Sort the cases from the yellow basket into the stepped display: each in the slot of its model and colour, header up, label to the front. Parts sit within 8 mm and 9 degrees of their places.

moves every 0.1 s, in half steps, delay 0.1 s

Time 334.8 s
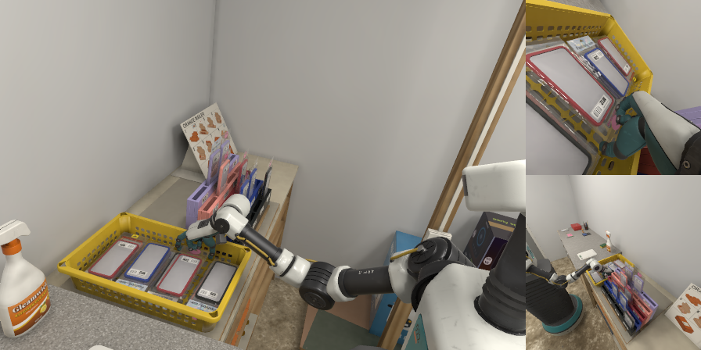C528 R475690467503599514401502511051t515511624i521542563m504612624r490538559l479538554e562666420

Rt499509500
Rt499513500
Rt499517499
Rt499518499
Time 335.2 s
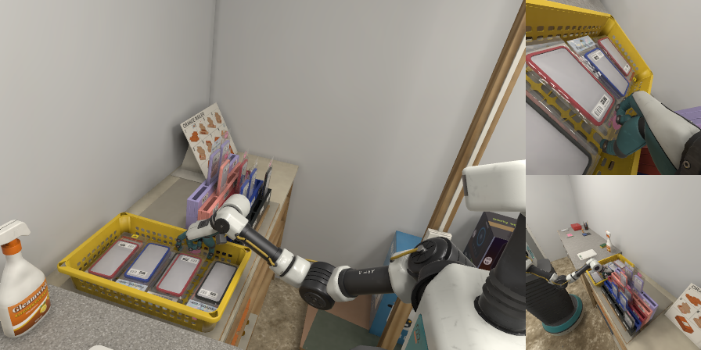C528 R475690467503599514401502511048t515514625i521542563m503611625r490538559l479538554e562666420

Rt499518498
R501496499
hold
hold
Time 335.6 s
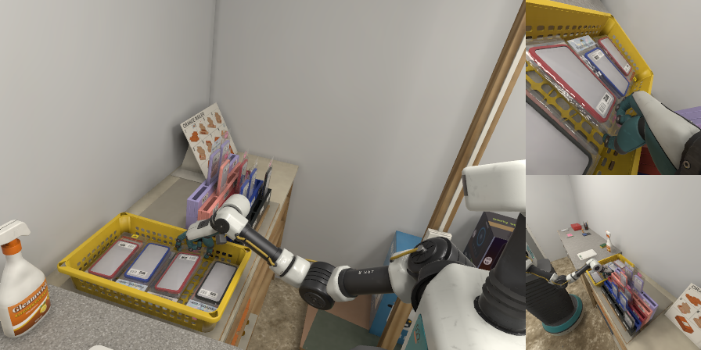C528 R475690467503599514401502511039t514524624i521542563m503613624r490538559l479538554e562666420

hold
hold
hold
R501494499
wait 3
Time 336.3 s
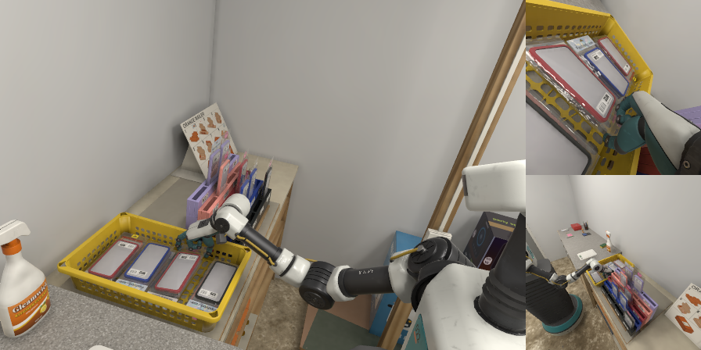C528 R475690468503599514401502511039t514524624i521542563m503613624r490538559l479538554e562666420

R502488496
R502482496
R501482499
R501490499500502500500
hold
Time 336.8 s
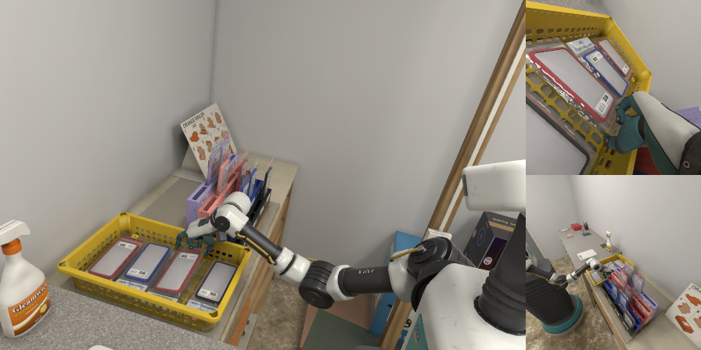C528 R475688467503599514401502511039t514524624i521542563m503613624r490538559l479538554e562665421

hold
hold
Rt502487500
Rt503482500
Rt505481499
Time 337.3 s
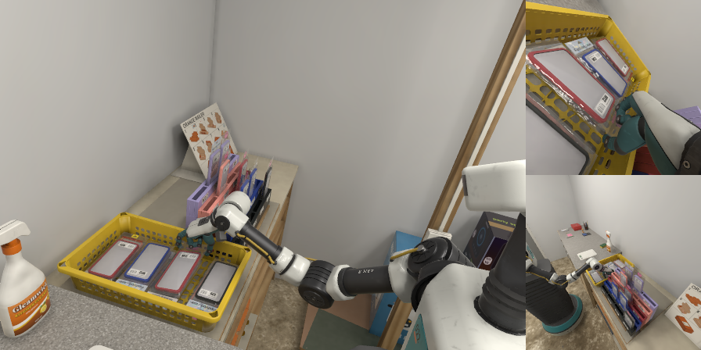C528 R475688467504599514401502512043t515518624i521542563m503610625r490538559l479538554e562665421

Rt503487499m500494501
Rt499497499
Rt497507500
Rt497511501
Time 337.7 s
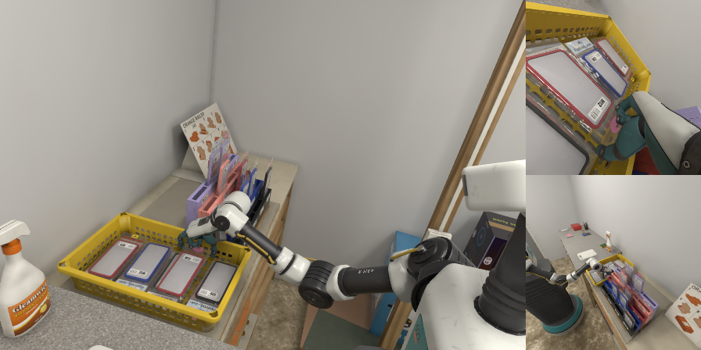C528 R475688467504599514401502512054t518503623i521542563m504603626r490538559l479538554e562665421

Rt496518500m500496500
Rt495517500m500494501
Rt495518499m500493501
Rt497517498m501491501
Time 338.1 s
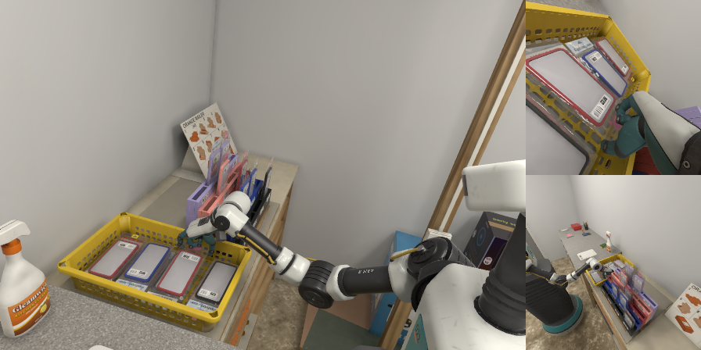C528 R475688467504599514401502512045t513513624i521542563m503605626r490538559l479538554e562665421

Rt500517498
Rt504515498
R501492499499500501500
R504484499494502505500
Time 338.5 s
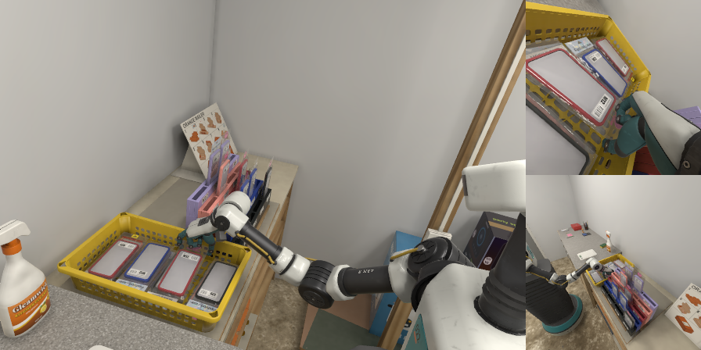C528 R475688467504599513401502512044t513516624i521542563m504607625r490538559l479538554e562665421

R507474502487504509500
R511468503484506512500
R512464508490506509500
R513466512503506503500
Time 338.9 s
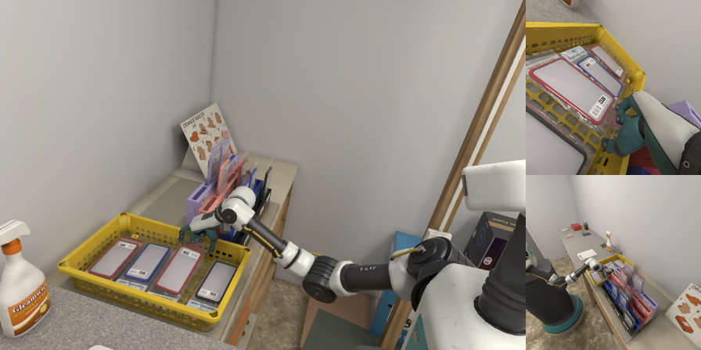C528 R476683468498600505401497515043t515516624i521542563m504607625r490538559l479538554e565664424

R513476515
R509490516500502500500
R506502513496500501500
R504502507
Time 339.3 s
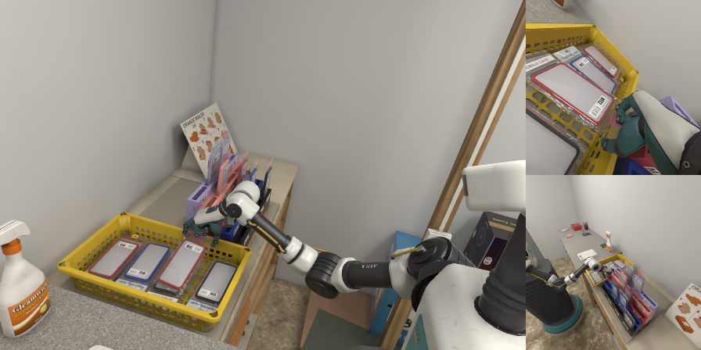C528 R478680471497600506402496517043t515516624i521542563m504607625r490538559l479538554e566663427

R504500502
hold
hold
R500496497
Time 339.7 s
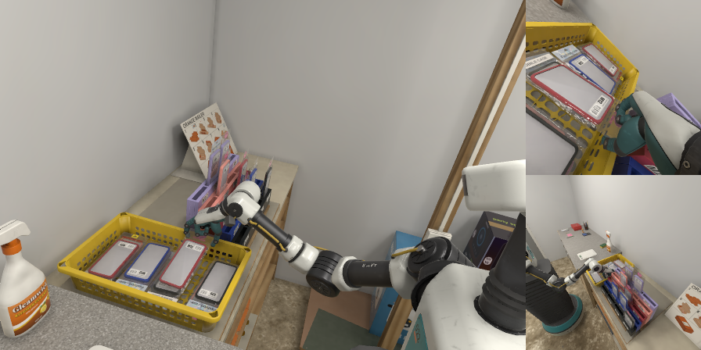C528 R479681472497600505402496517039t515520624i521542563m504606625r490538559l479538554e567663428

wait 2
R502492496503500500500
R500488494506500500500
R500482492510500499500
R499476490514500498500
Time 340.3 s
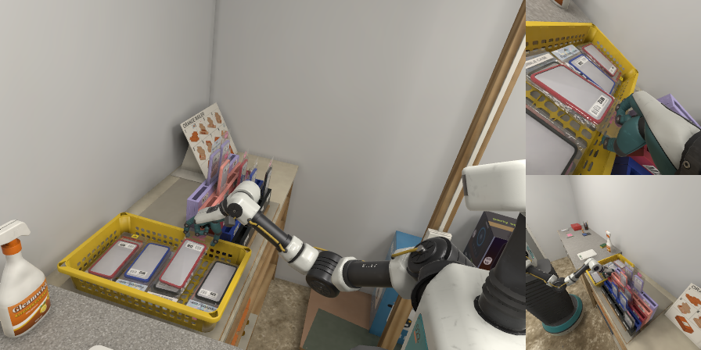C528 R478680472497600507402496517039t515520624i521542563m504606625r490538559l479538554e567663428

R498466486520500495500
R495460480526500493500
R494454476530500492500
R493452471535498491500
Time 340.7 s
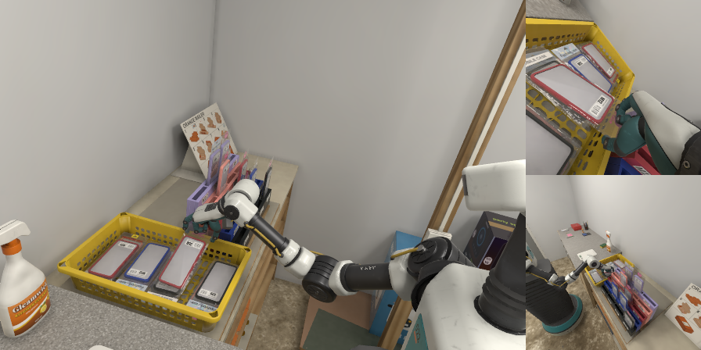C528 R478675470500598520401496517039t515520624i521542563m504606625r490538559l479538554e563664424

R493448468536500489500
R492446464538500488500
R491446460538500488500
R490446458538500488500
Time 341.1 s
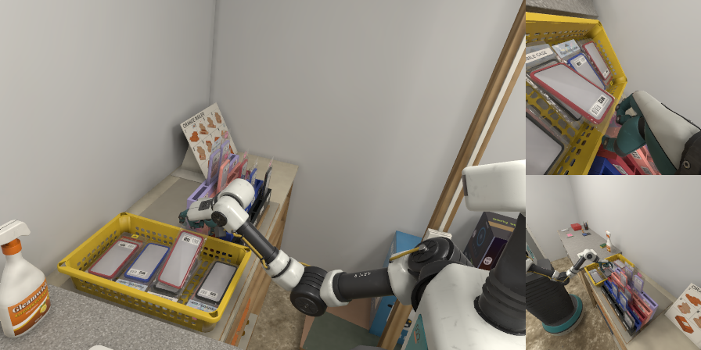C528 R476665466506590543401499516039t515520624i521542563m504606625r490538559l479538554e554665412

R489448461536500489500
R492452464535500491500
R493458468529500493500
R495462470523500493500
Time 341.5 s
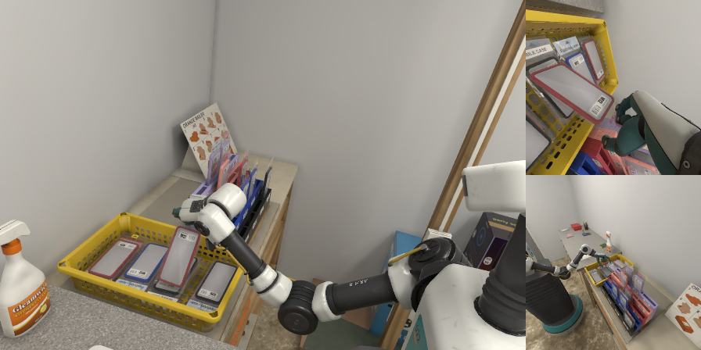C528 R474655459512576564401503516039t515520624i521542563m504606625r490538559l479538554e545665398

R494466476519500494500
R496466477517500495500
R495458480517500495500
R495448480517498495500
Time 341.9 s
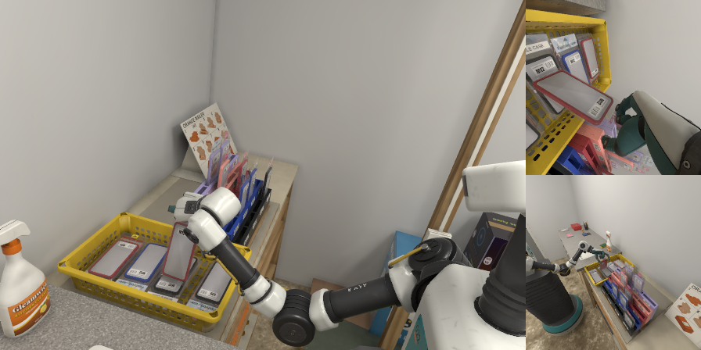C528 R473648454515565574401505516039t515520624i521542563m504606625r490538559l479538554e542664390

R496434487517492495500
R497424494519486497500
R500420508519478497500
R502424520517472498500
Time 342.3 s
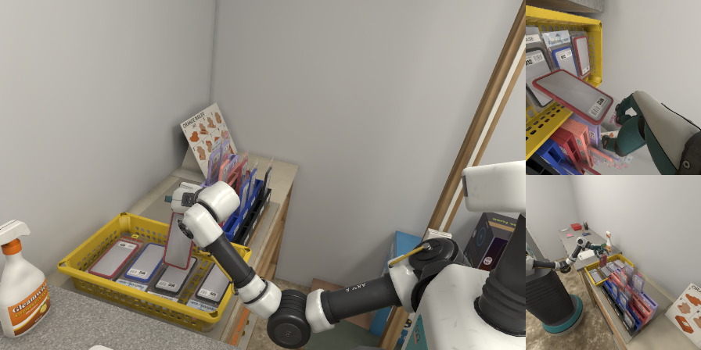C528 R472635452513555582401506512039t515520624i521542563m504606625r490538559l479538554e538660386

R505432533513466499500
R508440542511462501500
R509450546508460500500
R509452549508460500500
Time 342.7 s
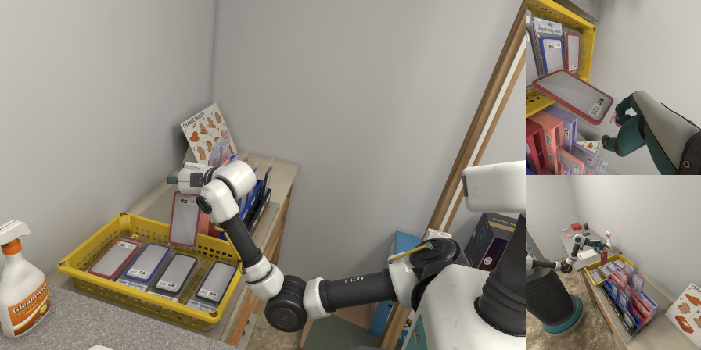C528 R471622459494546588401507490039t515520624i521542563m504606625r490538559l479538554e537656396

R509454549508460500500
R509458549507460502500
R510458547507460502500
R513460547507460502500
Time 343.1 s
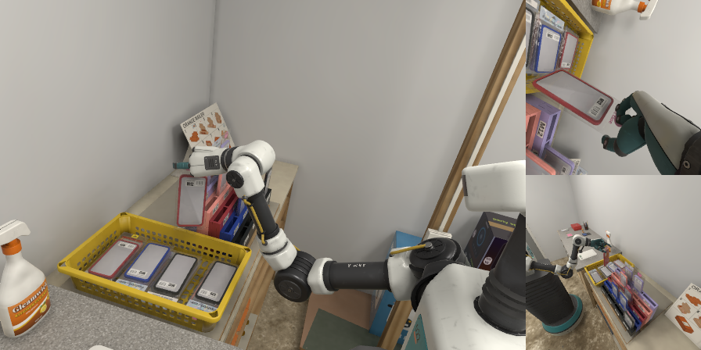C528 R472613469470541586407508463039t515520624i521542563m504606625r490538559l479538554e545653416

R514462546507460502500
R516464548507458502500
R517464546507458502500
R520464546505460503500
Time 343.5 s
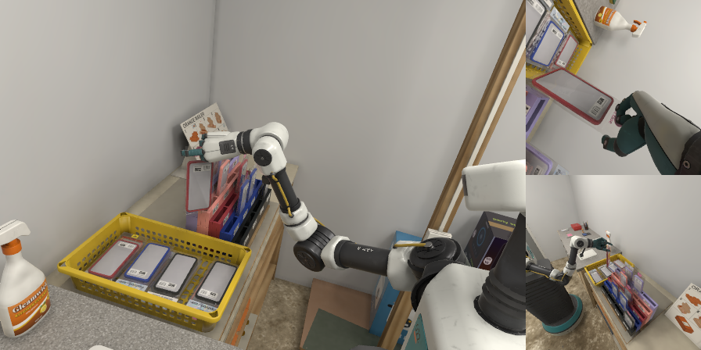C528 R474606479447537576421511440039t515520624i521542563m504606625r490538559l479538554e559646437

R522468545504460504500
R526470544505460506500
R530470543507460507500
R533474540508460509500
